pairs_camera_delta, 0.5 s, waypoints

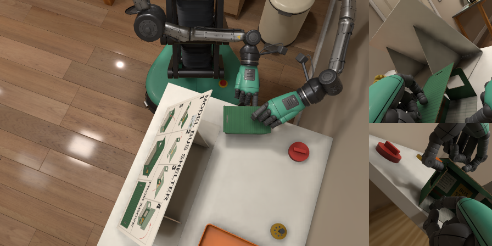R 222 -64 1135, 1 67 74, -11 74 -66, 0, tips 33 78 95, 29 110 121, 5 41 64, -10 38 59, -22 38 54. L 238 -21 1024, -36 38 85, 83 -28 48, 27, tips 17 -17 106, 16 -76 107, 6 -44 74, -10 -40 66, -21 -39 59. Base. Camera 1049, -5 -32 -95

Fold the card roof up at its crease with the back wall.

R: position x=-1 y=+1 z=+4 rotation rx=+1.1 ry=-0.3 rz=+0.1 thumb thumb_x=+0 thumb_y=+0 thumb_z=+0 index index_x=-1 index_y=-9 index_z=+3 middle middle_x=+0 middle_y=+0 middle_z=+0 ring ring_x=+0 ring_y=+0 ring_z=+0 little little_x=+0 little_y=+0 little_z=+1 | L: position x=+2 y=+1 z=+2 rotation rx=+0.1 ry=+1.2 rz=-0.4 grip=-1 thumb thumb_x=-1 thumb_y=+0 thumb_z=+1 index index_x=+0 index_y=+0 index_z=+1 middle middle_x=+0 middle_y=+0 middle_z=+0 ring ring_x=+0 ring_y=+0 ring_z=-1 little little_x=-1 little_y=+0 little_z=+0 | base forward=+0 left=+0 turn_left=+0.0
